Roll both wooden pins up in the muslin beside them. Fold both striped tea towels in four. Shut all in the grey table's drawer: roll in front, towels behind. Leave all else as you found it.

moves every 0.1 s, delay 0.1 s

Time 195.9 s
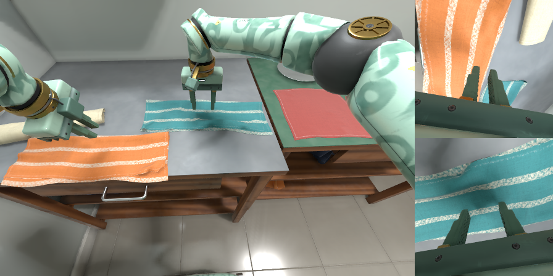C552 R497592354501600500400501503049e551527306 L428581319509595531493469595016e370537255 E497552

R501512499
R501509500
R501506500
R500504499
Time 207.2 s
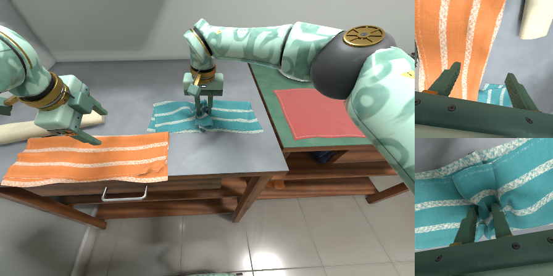C552 R498595354500600500400500503026e551529306 L432581323508596526494474596077e373537262 E497552

R500477499 L516500516494501502500
R500478500 L517501517494501502500
R501484499 L517501517495502502500
R507491497 L518501517495502501500
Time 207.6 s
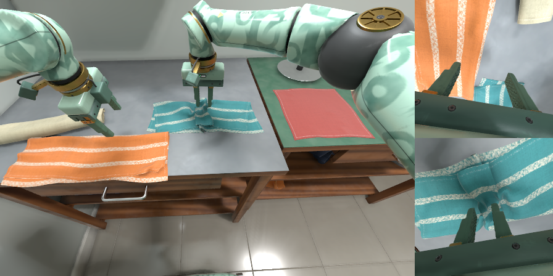C552 R498587354500600500400500503026e552524306 L438582330506598517496483599077e381536273 E497552

R514497494 L519501516495501501500
R525499491 L522501517496501502500
R534500488 L524502519496501502500
R539501486e545498498 L528504521496501502500
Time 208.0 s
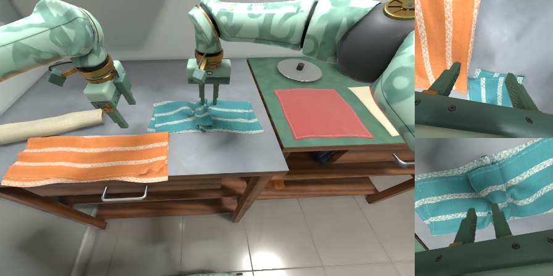C552 R503585352500600500400500503026e559522306 L447582337504599509499491600077e391535283 E497552

R540502486 L531506523496501502500
R535502487 L531507522497501502500
R529503488 L529507519497500502500
R520506490 L522508515
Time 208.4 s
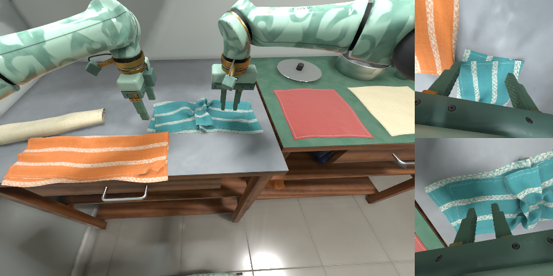C552 R519586347500600500400500503026e577521304 L458585347501600502500498600077e407535293 E497552

R515509493 L515510510499500501500
R511514494 L507514505
R509516495 L502517502
R507515495 L500516500
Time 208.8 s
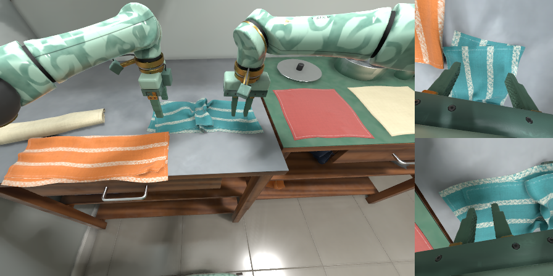C552 R526590344500600500400500503026e585522303 L465590351500600499500501600077e418537297 E497552

R505510497 L500513499
R502505498 L500507499
L500503499
R500500499
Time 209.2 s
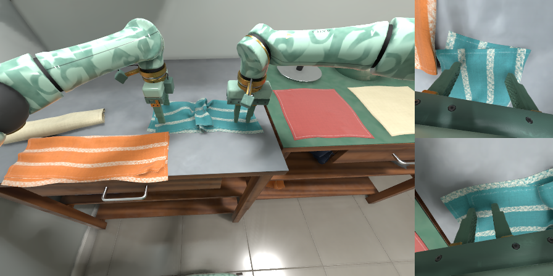C552 R528595343500600500400500503026e587525302 L466596351500600500500500600077e418540297 E497552

hold
hold
R500501500 L500501500
R499503500 L500503500
R499506499 L500505499
